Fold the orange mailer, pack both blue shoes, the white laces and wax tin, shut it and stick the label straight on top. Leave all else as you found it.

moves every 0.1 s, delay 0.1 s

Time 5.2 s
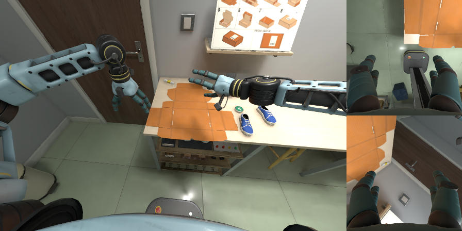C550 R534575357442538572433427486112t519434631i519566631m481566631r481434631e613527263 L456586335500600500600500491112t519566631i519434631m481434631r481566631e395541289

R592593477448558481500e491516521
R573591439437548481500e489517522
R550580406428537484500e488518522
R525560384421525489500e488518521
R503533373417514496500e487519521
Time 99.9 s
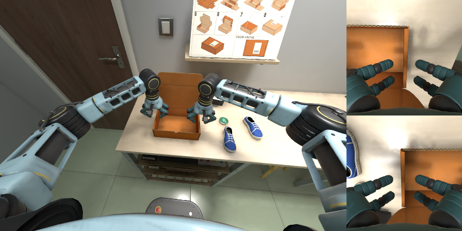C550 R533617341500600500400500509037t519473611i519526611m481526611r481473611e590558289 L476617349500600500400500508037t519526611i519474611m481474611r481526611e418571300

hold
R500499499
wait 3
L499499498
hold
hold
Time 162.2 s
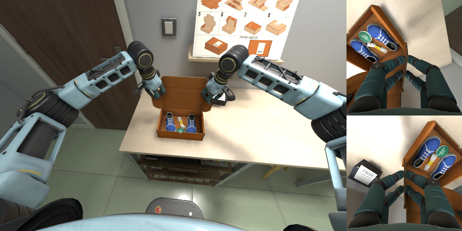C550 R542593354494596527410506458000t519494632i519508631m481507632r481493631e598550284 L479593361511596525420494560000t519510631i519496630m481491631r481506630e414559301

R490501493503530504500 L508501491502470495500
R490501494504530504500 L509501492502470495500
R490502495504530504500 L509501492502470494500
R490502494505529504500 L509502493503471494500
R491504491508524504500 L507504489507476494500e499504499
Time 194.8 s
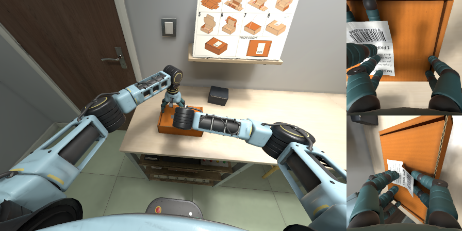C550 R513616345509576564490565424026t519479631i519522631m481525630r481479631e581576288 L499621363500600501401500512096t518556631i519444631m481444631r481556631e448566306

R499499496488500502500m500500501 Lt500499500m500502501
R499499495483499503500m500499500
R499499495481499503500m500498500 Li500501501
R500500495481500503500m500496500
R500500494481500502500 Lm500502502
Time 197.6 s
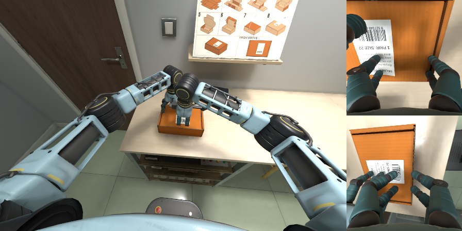C550 R512611338502598517488518402026t519479631i519521631m481521631r481479631e576572292 L499621363501600501401501512096t518556631i519444631m481444631r481556631e448566306

R501498505490499501500 L473474500r500499501e476488504
R501497507486499502500 L456465498t501500500r500499501
R500496508486499502500 L443464494m500500499r500500501
R501500516490500501500 L435469491m500498499r500501500
R502506525 L431472491
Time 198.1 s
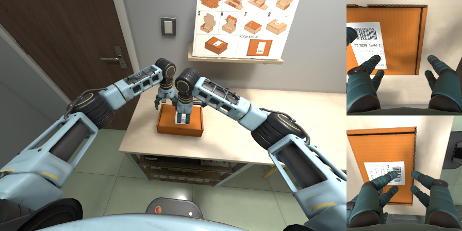C550 R512610339501600505488505401026t519479631i519521631m481521631r481479631e572570292 L488613362499600501401499511095t519555632i519444631m481446632r481555632e436563306

R504517529498500500500 L431475492t499501499
R504526525 L434477492
R503530516 L452483493
R502529508 L471489495
R501521502
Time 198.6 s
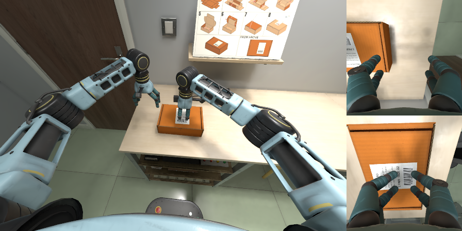C550 R513616348500600499488499401026t519479631i519521631m481521631r481479631e566569293 L464604360500600501401499511096t518556631i519444631m481445632r481556632e416561301

hold
hold
R502504499
R502497500t500499501
R502491502 L501500499
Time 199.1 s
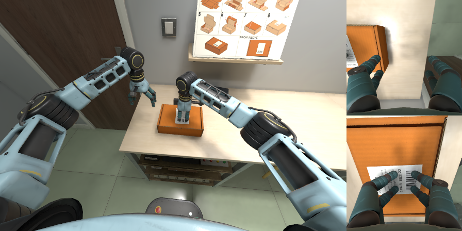C550 R513620350500600501488501401026t519480630i519521631m481521631r481480630e566571294 L460602360499600500401499511096t518556631i519444631m481445632r481556631e414561301

R503488509r500498501
R503489515
R503493519r500499500
R502499520r500501500
R502507517r500501500
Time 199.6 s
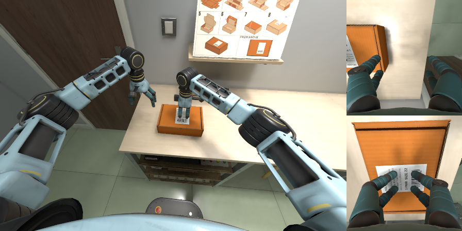C550 R514618353500600500488500401027t519478631i519521631m481521631r481478631e563568294 L460602359499600500401499511096t518556631i519444631m481445632r481556631e414561301

R502514511
R502514505
hold
Rt500499500r500499500
Rr500498500
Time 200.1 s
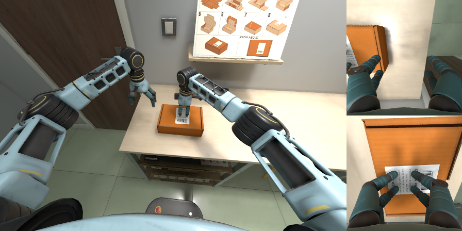C550 R514620358500600501488501401026t519480631i519521631m481521631r481480631e558567295 L461602360499600500401499511096t518556631i519444631m481445632r481556631e414561301

hold
Rr500497501
Rt500498501
Rr500496502
Rt500497501 L501500501
L502500501
Ri500499500r500495502
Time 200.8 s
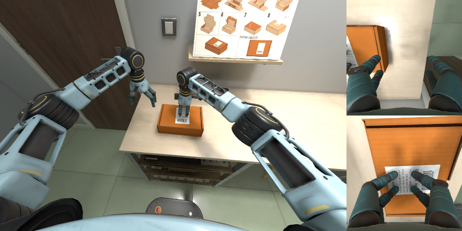C550 R514620359500600501488501401026t519480630i519522631m481521631r481481630e558567295 L461603360499600500401499511096t518556631i519444631m481445632r481556631e414561301

hold
Rt500497502
Rt500496502r500494503
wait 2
R502487498t500483500i500512500m500512500r500480501
R504469497t500469499i500523500m500522500r500466499
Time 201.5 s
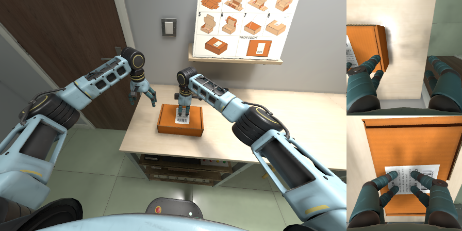C550 R514620359500600501488501401026t519479631i519521631m481522631r481480631e558567295 L461603360499600500401499511096t518556631i519444631m481445632r481556631e414561302

R512454492t500472498r500465497
R521449484t500491499r500488498e531483502
R533456475t500503500m500505500r500503500
R542465471i500502500
R548473468e557494488
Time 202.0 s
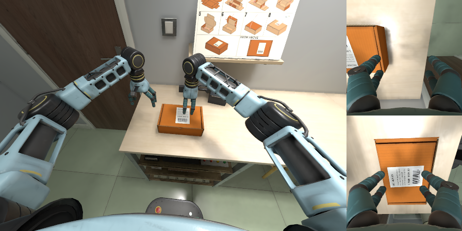C550 R521605354500600501488501401072t519454631i519543631m481543631r481453631e567563295 L461603360499600500401499511096t518556631i519444631m481445632r481556631e414561301

R550477467t500502500r500503500e559488484
R550478466t500501500e558481481
R547479467e553477479
R535485474e538481483
R521491484e520490490
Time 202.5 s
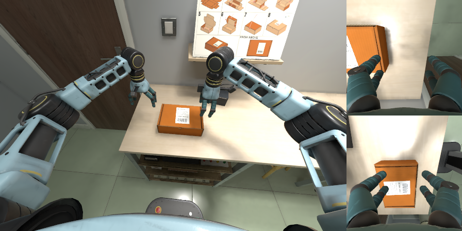C550 R539596342500600502488502401071t519456631i519543631m481543631r481456631e589558289 L461603360499600500401499511096t518556631i519444631m481445632r481556631e414561301

Re507497496
hold
hold
hold
hold
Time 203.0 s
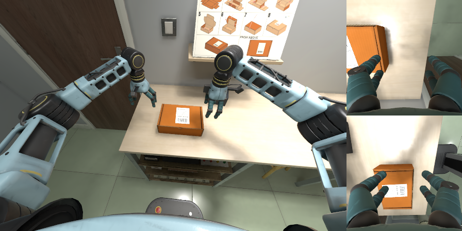C550 R542594340500600500488500401071t519456631i519543631m481543631r481456631e595556286 L461603360499600500401499511096t518556631i519444631m481445632r481556631e414561301

hold
R500500498
R500499498
hold
R500499498
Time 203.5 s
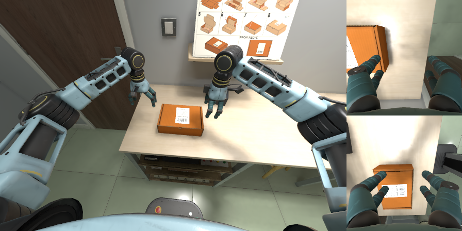C550 R542594339500600500488500401071t519456631i519543631m481543631r481456631e595556286 L461603360499600500401499511096t518556631i519444631m481445632r481556631e414561301

hold
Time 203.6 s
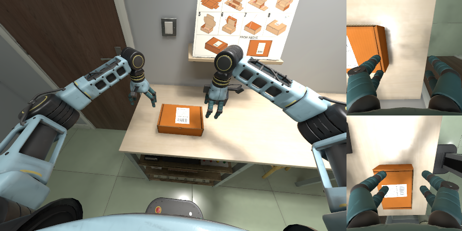C550 R542594339500600500488500401071t519456631i519543631m481543631r481456631e595556286 L461603360499600500401499511096t518556631i519444631m481445632r481556631e414561301

hold
hold
hold
hold
hold
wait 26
done
